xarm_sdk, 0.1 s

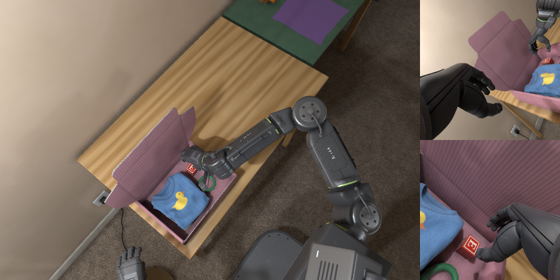R 575 -81 97, 13 1 -99, 99 6 13, 45, tips 12 11 104, 17 68 106, 3 68 106, -11 68 102, -24 70 92. L 473 245 228, 36 -26 -90, -74 50 -44, 27, tips 13 -20 105, 18 -59 105, 3 -59 105, -11 -60 102, -23 -60 92. Base. Camera 275 125 1116, 27 -29 -92, -78 -62 -4
right.set_servo_cartesian([575.1, -81.4, 97.4, 172.3, 0.0, 93.3])
right.set_gripper_position(469)
right.move_thumb(12.4, 10.8, 104.2)
right.move_index(17.3, 67.7, 105.5)
right.move_middle(3.4, 68.0, 105.6)
right.move_ring(-10.6, 68.1, 102.1)
right.move_little(-23.5, 69.6, 92.1)
left.set_servo_cartesian([473.4, 244.5, 227.7, -153.7, -0.4, -124.4])
left.set_gripper_position(279)
left.move_thumb(12.9, -19.9, 104.9)
left.move_index(17.8, -59.2, 105.5)
left.move_middle(2.9, -58.9, 105.4)
left.move_ring(-10.9, -59.6, 102.4)
left.move_little(-23.5, -60.3, 91.9)
base.move(0.0, 0.0, 0.0)

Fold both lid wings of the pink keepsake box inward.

right.set_servo_cartesian([574.7, -81.0, 115.0, 167.6, 0.0, 94.6])
right.set_gripper_position(472)
right.move_thumb(12.5, 10.5, 104.2)
right.move_index(17.3, 67.9, 105.5)
right.move_middle(3.5, 68.1, 105.6)
right.move_ring(-10.6, 68.3, 102.1)
right.move_little(-23.5, 69.8, 92.1)
left.set_servo_cartesian([504.0, 258.8, 221.7, -152.5, -0.2, -129.5])
left.move_index(17.8, -58.7, 105.5)
left.move_middle(2.8, -59.0, 105.4)
left.move_ring(-10.9, -59.2, 102.4)
left.move_little(-23.5, -59.6, 91.9)
base.move(0.1, -0.2, 0.0)
